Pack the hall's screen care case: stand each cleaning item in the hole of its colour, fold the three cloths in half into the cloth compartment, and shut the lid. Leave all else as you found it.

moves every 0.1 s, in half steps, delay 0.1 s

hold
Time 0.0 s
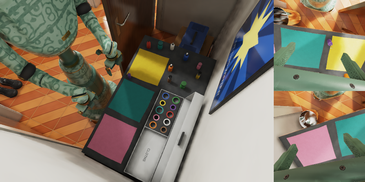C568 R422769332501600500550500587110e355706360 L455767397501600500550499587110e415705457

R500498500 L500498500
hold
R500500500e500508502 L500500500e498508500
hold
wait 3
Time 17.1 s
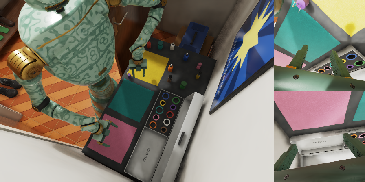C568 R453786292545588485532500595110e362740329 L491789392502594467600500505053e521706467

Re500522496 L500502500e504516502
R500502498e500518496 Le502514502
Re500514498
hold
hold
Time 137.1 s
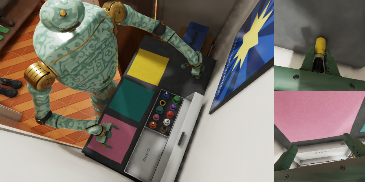C568 R453804292545588485532500595110e358759316 L598813403535593488532500595022e523739449

L492440495e508476532
L479428485e508474538
L468422476e506476534
L458430467500504502500
L449442459500510502500
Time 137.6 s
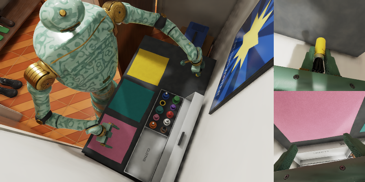C568 R453804292545588485532500595110e358759316 L592794398536593488533500594022e524732459

L439466452500520502500
L431488446500530500500
L424498441500534500500
L422500439500534502500
L424500441500534502500
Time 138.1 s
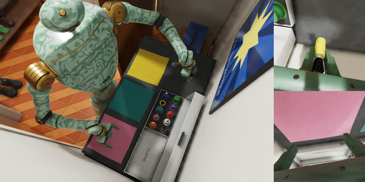C568 R453804292545588485532500595110e358759316 L575789385532593480554500584022e523733460

L424500441498534500500
L422500441498532500500
L422500443500532502500
L424498443500534502500
L424498441500534500500
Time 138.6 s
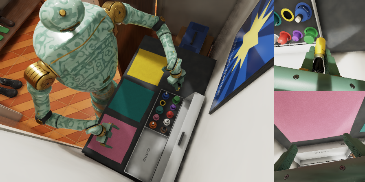C568 R453804292545588485532500595110e358759316 L554789369524593471578500563022e522737455

L422500443500534500500
L424502445500532500500
L437512454500528500500
L450524463498522500500
L471540478498512500500
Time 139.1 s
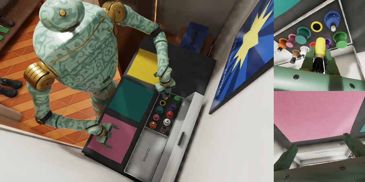C568 R453804292545588485532500595110e358759316 L535791354514593466593500538022e520742446

L490552493500504500500
L498550500
L500540502
L500528502
L498520502
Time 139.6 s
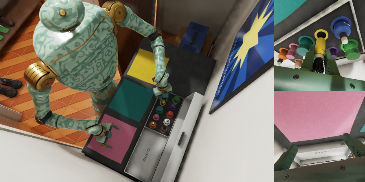C568 R453804292545588485532500595110e358759316 L532804352513593465594500534022e516747443

hold
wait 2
L500500500
hold
L500502500
L500506500
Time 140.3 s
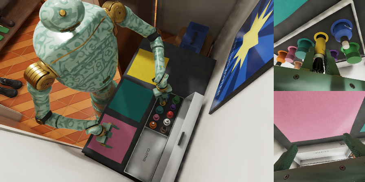C568 R453804292545588485532500595110e358759316 L532806352513593465594500534022e515747443

L500508500
L498508500
L498508502
L500506502
L500506500
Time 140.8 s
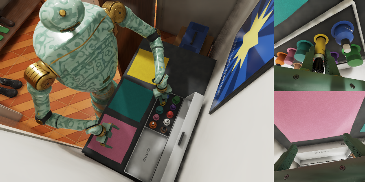C568 R453804292545588485532500595110e358759316 L532808352513593465594500534022e515748443

L500508500
L500510500
L500512500
L498512500
L498512500
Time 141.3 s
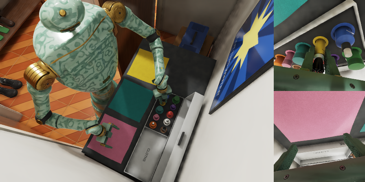C568 R453804292545588485532500595110e358759316 L532810352513593465594500534022e514749442

L500510502
L500510502
L500508502
L500504500
hold
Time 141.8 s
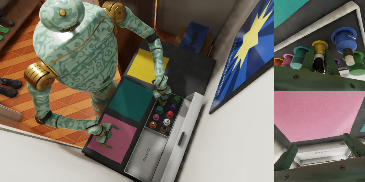C568 R453804292545588485532500595110e358759316 L532814352513593465594500534022e513750442

L500500500
hold
hold
L500500500500500500515
hold
hold
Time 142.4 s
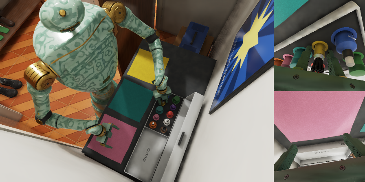C568 R453804292545588485532500595110e358759316 L532814352513593465594500534037e513750442

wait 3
R500500500500498500500
R500504500496490504500e506502498
R500508500493476514500e518506497
R500512502489460523500e534508496
R502514502486444529500e544510493 L500498500
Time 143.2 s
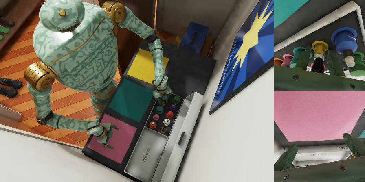C568 R453805292541590487519506598110e360759316 L532814352513593465594500534037e513750442

R504512504486428535500e556510491
R504506504486414537500e564508490
R506500504490408535500e566506490
R508494503492406533500e566502490
R512488501496408526500e562498492
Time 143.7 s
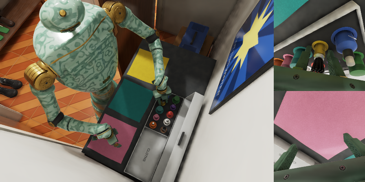C568 R455807293516599497442512581110e374762313 L532814352513593465594500534037e513750442

R512484499497418522500e556496493
R508486498499434516500e544496493
R506488498501454510500e530498496
R504494500500478506500
R500498500500494502500
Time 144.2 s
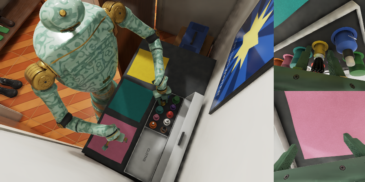C568 R457804293501600500405500530110e388761312 L532814352513593465594500534037e513750442

hold
hold
L500488500
R500498500 L500474500
L500458500
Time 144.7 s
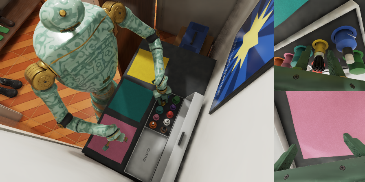C568 R457804293500600500404500529110e388761311 L532812352513593465594500534037e513750442

L496444500
R500500500 L482436497
L464438494
L437454490
L413474483502502502500
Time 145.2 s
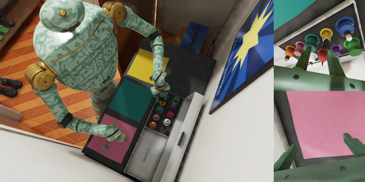C568 R458804293500600500404500529110e388761311 L526797351514593465594500535037e516747443

L406494476508514502500
L412506467514524501500
L418512463518528501500
L417516461520530501500
L420516463518530501500
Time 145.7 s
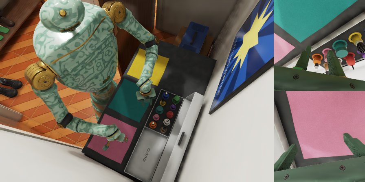C568 R458804293500600500404500529110e388761311 L502797343507596474598497517037e512751431

L420514463518530501500
L420514463518532501500
L422514465518530501500
L430512468516526501500
L438510472514524501500
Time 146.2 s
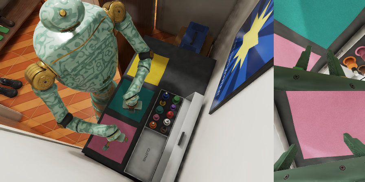C568 R458804293500600500404500529110e388761311 L481801333501599490599497488037e503751409

L448508477510520501500
L459508483508516502500
L469504486506512500500
L477502489504508500500
L488500495
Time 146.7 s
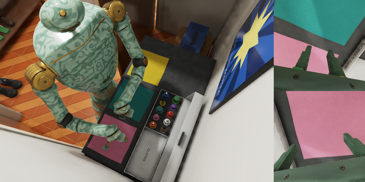C568 R457804293500600500404500529110e388761311 L469804327500600499596500472037e494749396

hold
L500500500500500500500
hold
hold
B500500499
B500500489
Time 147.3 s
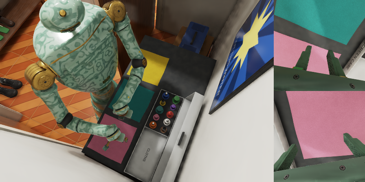C568 R457804293500600500404500529110e388761311 L468804326500600500596500471037e493749395

B500500472
B500500459
B500500457
B500500466
B500500482
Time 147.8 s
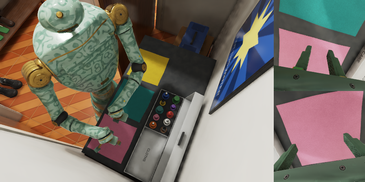C568 R446804289500600500408500539110e379761315 L460804321500600500592500461037e492749386

hold
hold
hold
hold
R500504500e493496484 L500504500
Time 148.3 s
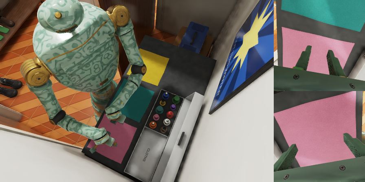C568 R443804288500600500409500542110e377761316 L458804320500600500591500458037e492749384

R502516500e477488447 L500516502e504514498
R500528500e469484424 L500530500e508528496
R498534500e473484422 L500534500e508532496
R500526500e482476431 L500526500e510526495
Re489466445 Le508508496
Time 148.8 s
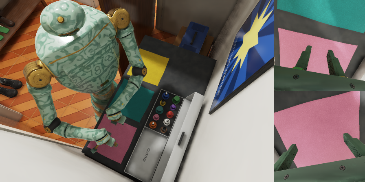C568 R443810288500600500409500542110e372758302 L458810320500600500591500458037e493754383

R500500500500500500500 L500500498
L498508500
R500502502
hold
hold
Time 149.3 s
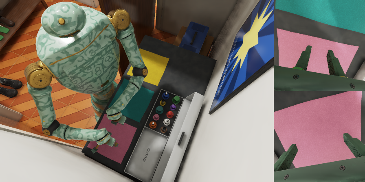C568 R443811288499600500409500542110e372757301 L458811320500600500591500458037e494754383

hold
Re503518520
Re511534541
Re515538551
Re519536555
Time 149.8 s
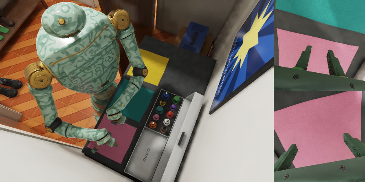C568 R443811288500600500409500542110e373761305 L458811320500600500591500458037e494755383

R500500502e524532557
R500500502e519522541
Re509508517
hold
R500500500500500500500
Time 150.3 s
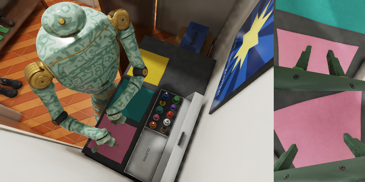C568 R443811288500600500409500542110e377768316 L458811320500600500591500458037e494755383

hold
R500498500500500500460 L500500500500500500512
R498504496500500500460 L498506498
R496514492500500500460 L496514494
R495522490500500500476 L493522490
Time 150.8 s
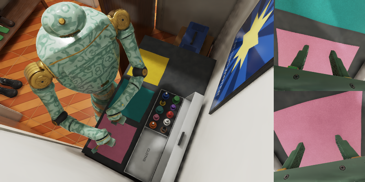C568 R443812288500600500409500542066e377768316 L457812320500600500591500458049e493755383

R495526486 L493528488
R495528484 L493530486
R495528484 L495530486
R495524490 L495526490
R496522494500498498500 L498524496
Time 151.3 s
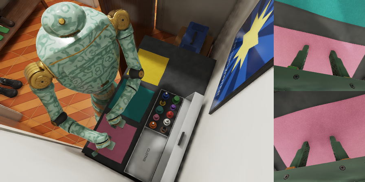C568 R441820284499600500409499542050e376767315 L456820316500600500591500458049e488755380

R498518498 L498520498
R500514500 L500516500
R500510502 L500510500
R500506502 L500506500
hold
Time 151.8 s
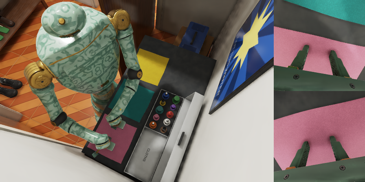C568 R441824283500600500409500541050e376767315 L456824316500600500591500458049e486755380

hold
R500504500500500500497 L500506500500500502497
R500504500500500500496 L500504500
L498504502500500502497
R500504502500500500497
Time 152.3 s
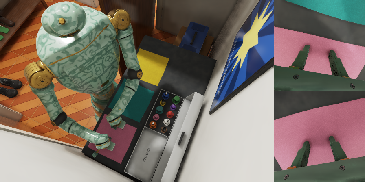C568 R441824283500600500409500542046e376767315 L456824315500600500591499458044e486755380

L498504502502500502497
R498504502500500502497
L496504502500500502497
R500504500502500500497
L496504502500500502497
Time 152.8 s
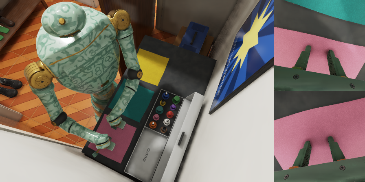C568 R441824283500600500409500542039e376767315 L456824315500600500591499458039e486755380

R498504502500500500497
L498504502502500502497
R498504500500500502497
L496504502500500502497
R498504502500500500497
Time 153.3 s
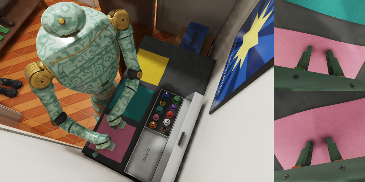C568 R441824283500600500409500542033e376767315 L456824315500600500591500458032e486755380

L496504502500500502497
R498504502500500500497
L496504502502500502497
R498504500502500502497
L498504502500500502497
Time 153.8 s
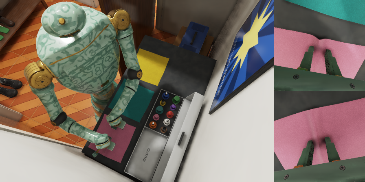C568 R441824283500600500409500541026e376767315 L456824315500600500591500458027e486755380

R498504500500500500497
L496504502500500500497
R498504500500502500497
L496504502500500502497
R498504500500500502497
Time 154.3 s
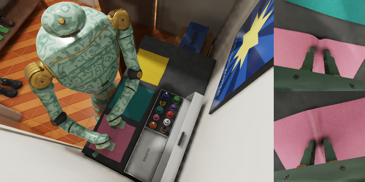C568 R441824283501600500409501542021e376767315 L456824315501600500591499458019e486755380

L498504502502500502497
R498504500500500500497
L498504502500500500497
R496504502500500500497
L498504502500500502497
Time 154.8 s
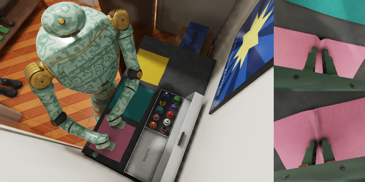C568 R441824283501600500409501542013e376767315 L456824315501600500591499458015e486755380

R498504500500500502497
hold
R498504500500500500497
hold
R498504500500500500497
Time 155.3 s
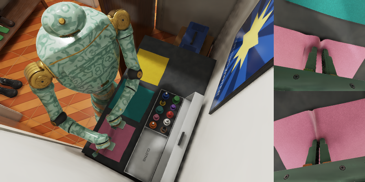C568 R441824283501600500409501542005e376767315 L456824315500600499591500458013e486755380

L498504504502500500495
hold
R498502500 L498502502500500500497
hold
R498502500500500502504 L502502504502500500497
